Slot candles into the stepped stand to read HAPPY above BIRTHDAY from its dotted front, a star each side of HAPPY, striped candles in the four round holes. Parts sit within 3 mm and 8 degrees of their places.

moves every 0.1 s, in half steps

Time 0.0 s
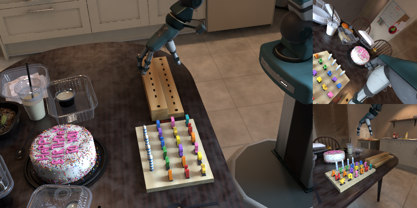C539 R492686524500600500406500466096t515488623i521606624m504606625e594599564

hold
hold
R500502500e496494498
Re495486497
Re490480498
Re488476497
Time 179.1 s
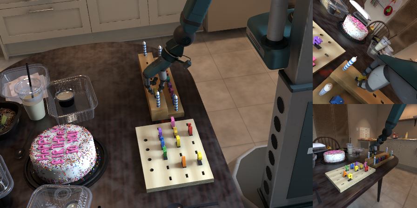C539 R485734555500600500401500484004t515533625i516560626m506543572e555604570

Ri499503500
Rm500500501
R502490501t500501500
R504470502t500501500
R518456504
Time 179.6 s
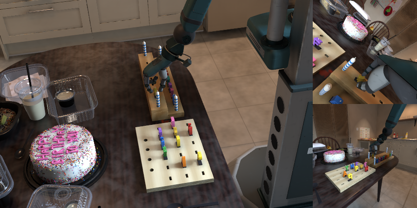C539 R485732555500600500401500484009t515530625i515564626m506543574e557602570

R543454507
R568466510
R583482512
R578496512
R564500510
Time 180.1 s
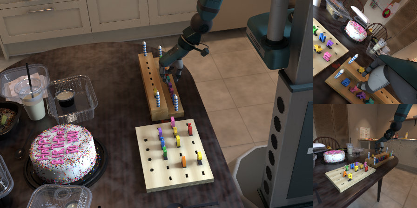C539 R502724558499600500401499484009t515530625i515564626m506543574e566592572

R543500507
R521500503
hold
hold
hold
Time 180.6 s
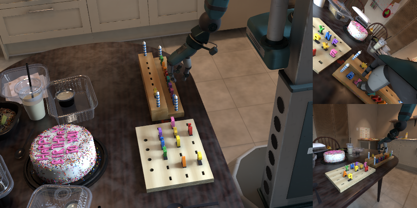C539 R507724559500600500401500484009t515530625i515564626m506543574e568590572

B492500500
B478500500
B463500499
B451500499
B443500499
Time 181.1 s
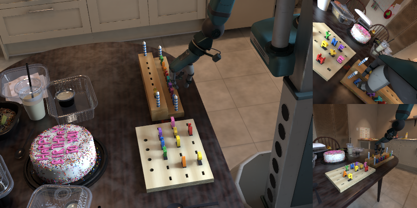C539 R509724546500600500401500484009t515530625i515564626m506543574e570590559

B440500498
B442500498
B448500498
B458500499
B472500500
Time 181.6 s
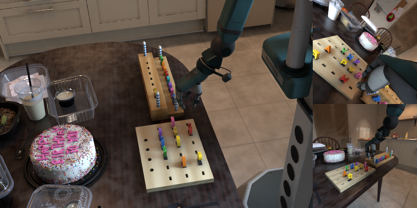C539 R513724521500600500401500485009t515530625i515564626m506543574e575590532

B487500500
hold
hold
hold
hold
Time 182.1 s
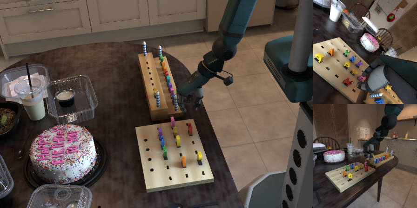C539 R514724516500600500401500485009t515530625i515564626m506543574e575590529

hold
hold
R499518497
R499538493
R499560493
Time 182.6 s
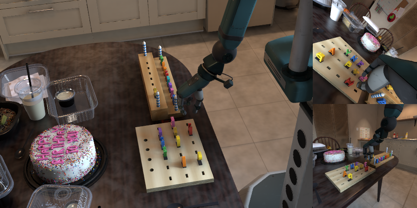C539 R514728515500600500401500484009t515530625i515564626m506543574e572593528

R498570495
R501566498500500500500
R500552500
R502530501
R500512500
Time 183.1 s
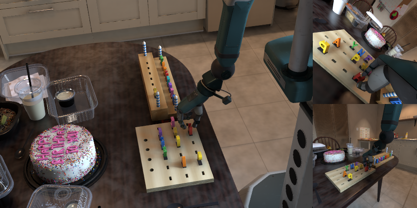C539 R514742515500600500401500484009t515530625i515564626m506543574e562604526

R500502500
hold
hold
R502500501t500506500i501493500
R504500502
Rt500506500i501493500
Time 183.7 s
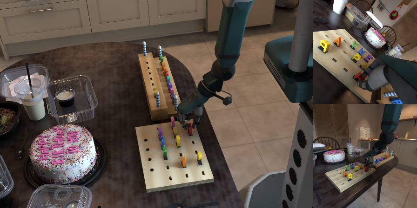C539 R514743515500600500401500484003t515533625i516560626m506543574e562605526

Rt500506500i501493500
Rt500502499i500497499
R500498500t500502499i500496498m500500499
R502484501m500500498
R500466500
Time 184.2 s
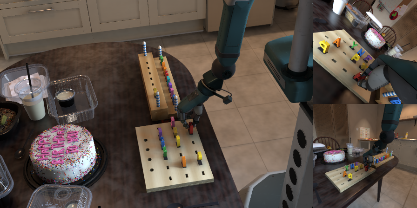C539 R514741515500600500401500484000t515535625i516557626m506543573e563604527

R500440500i500498499
R494420499
R471412495
R444418492501500498500
R424428488
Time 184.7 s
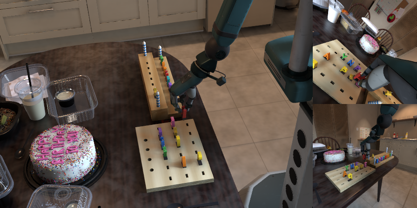C539 R509723514500600500401500484000t515535625i516557625m506543572e574591528

R416436487502500496500
R425448487
R441460490
R468478494500500500500
R487492499
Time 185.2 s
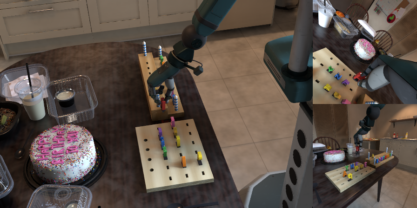C539 R492711511502600500401502484000t515535625i516557625m506543572e575591528

hold
hold
hold
B507500500
B519500500
B533500500
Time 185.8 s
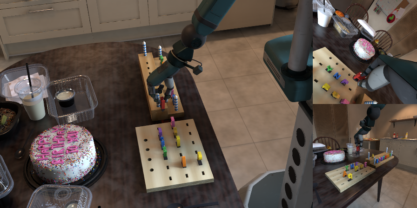C539 R491711512502600501401502484000t515535625i516557625m506543572e574591532

B545500499
B555500500
B562500500
B564500500
B564500499
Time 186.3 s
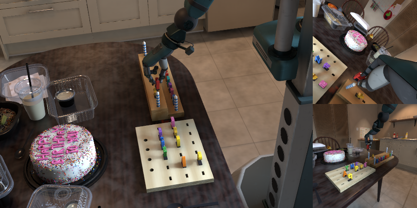C539 R487711543502600500401502484000t515535625i516557625m506543572e570591559

B561500500
B554500500
B545500500
B533500500
B519500500
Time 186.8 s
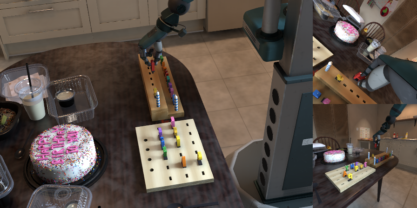C539 R483711568502600500401502484000t515535625i516557625m506543572e566591585

hold
hold
hold
hold
hold
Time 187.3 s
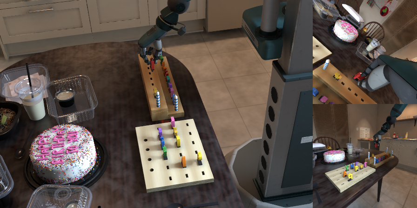C539 R483711570502600500401502484000t515535625i516557625m506543572e566591587

hold
R502530492499502497500
R500562487498502495500
R499580488498502495500
R499574493499502497500
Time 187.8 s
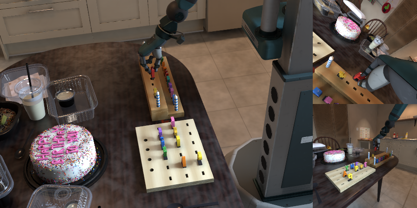C539 R482721568505600499401505485000t515535625i516557625m506543572e560597585

R501546498
R501520498500500500500
hold
hold
R502500501
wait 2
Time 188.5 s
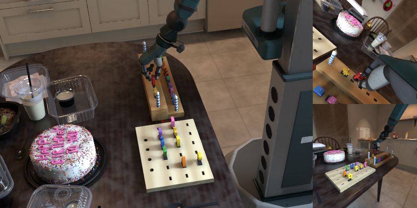C539 R483728567506600499401505485000t515535625i516557625m506543572e556601584

hold
R503506499
R504510497
R503514499
R500514500
R500518500
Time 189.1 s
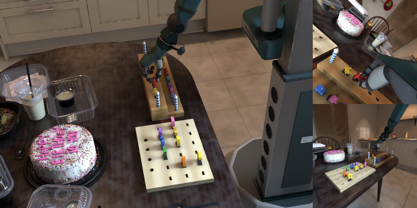C539 R483730567506600499401505485000t515535625i516557625m506543572e555602584

R501522498
R503520499
R500512500
R500504500
hold
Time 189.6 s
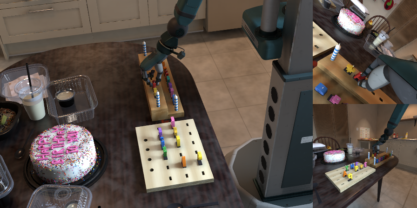C539 R483734567506600499401505485000t515535625i516557625m506543572e553605583

hold
Rt500501500i500499500
Rt500499500i500499500
Rt500498500i500502500
Rt500496500i499504500
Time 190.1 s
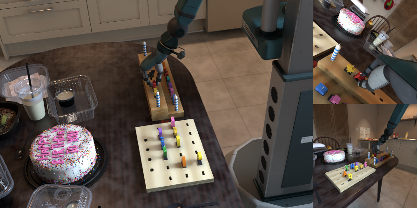C539 R483734567506600499401505485001t515534625i516558626m506543572e553605583

Rt500495500i499506500m500500501
hold
Rm500500502
hold
Rt501500500
hold
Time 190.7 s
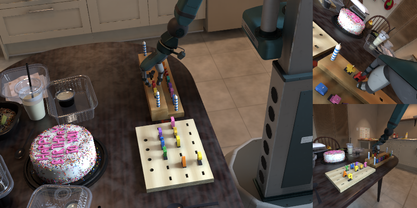C539 R483734567506600499401505485009t515529625i515563626m506543574e553605583

R502488501
R502468501
R513448506501500503500
R531434514502498505500
R542436520501498507500
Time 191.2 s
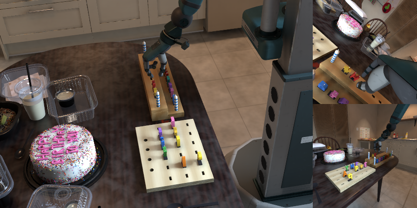C539 R486725568504600499401503485009t515529625i515563626m506543574e559597585

R542452518501500507500
R532474513
R516490508
hold
hold
hold
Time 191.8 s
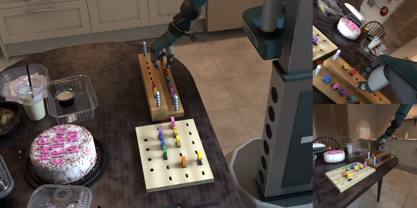C539 R492718571500600500401500485009t515529625i515563626m506543574e566591587

hold
hold
B495500500
B485500500
B474500499
B464500499
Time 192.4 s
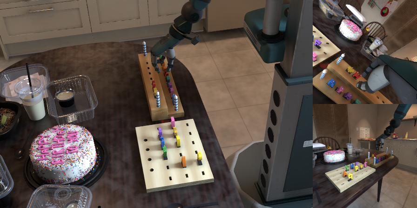C539 R493718564500600500401500485009t515529625i515563626m506543574e567591581

B454500499
B446500499
B439500499
B434500499
B430500498
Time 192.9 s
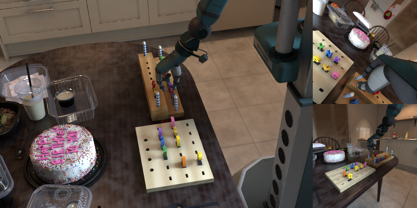C539 R498718535500600500401500485009t515529625i515563626m506543574e571591554

B429500498
B429500498
B431500499
B435500499
B440500499
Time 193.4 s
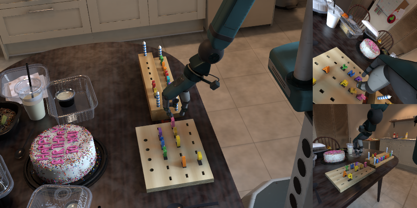C539 R503718503500600500401500486009t515529625i515563626m506543574e576591518

B447500499
B455500499
B466500499
B476500499
B487500499
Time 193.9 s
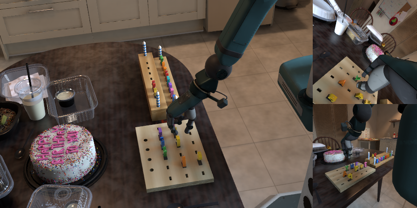C539 R506718482500600500401500486009t515529625i515563626m506543574e580591498

hold
hold
hold
hold
hold
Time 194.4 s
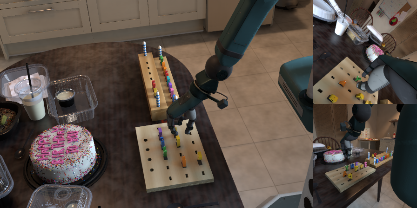C539 R506718482500600500401500486009t515529625i515563626m506543574e580591496

hold
R503514479498498499500
R508532460496496500500
R506566468
R504594486
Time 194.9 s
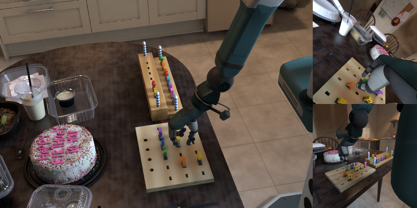C539 R507728476501600498401500484009t515529625i515563626m506543574e576595494

R501598498
R501578498
R503546499
R502520501
hold
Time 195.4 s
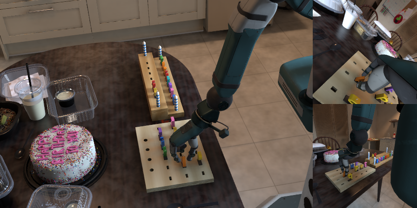C539 R507742476500600498401500484009t515529625i515563626m506543574e566607491

hold
R500500500
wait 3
R502500501t500506500i501494500
R503500504
Rt500506500i501494500
Rt500506500i501494500
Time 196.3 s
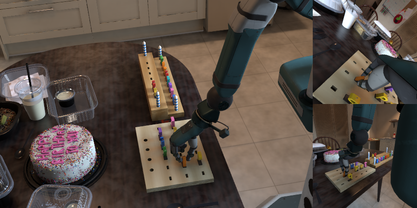C539 R507742477500600498401500484001t516534625i516558626m506543574e565607492

Rt500506500i501494500
R500496500t499502499i500497499m500500499
R502482501m500500498
R502462501t500502498
R498434499m500500498
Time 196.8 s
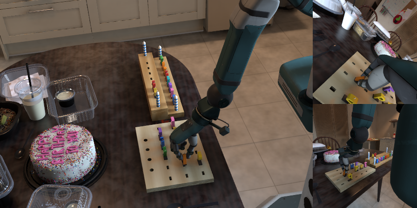C539 R507738477500600498401500484000t515535625i516557626m506543573e568604492

R492410498
R474400494501500498500
R456402490
R450416490502500496500
R456436490
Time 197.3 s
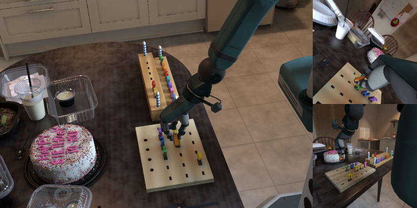C539 R501717475501600498401501484000t515535624i516557626m507543572e579592494

R474464494501500498500
R490488498
hold
hold
hold
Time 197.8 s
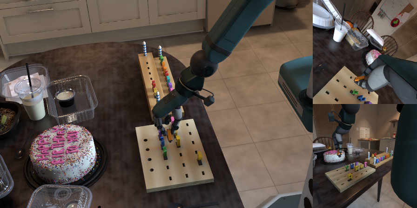C539 R496710474503600498401502484000t515535624i516557626m507543572e580591494

B505500500
B513500500
B524500500
B534500500
B543500500
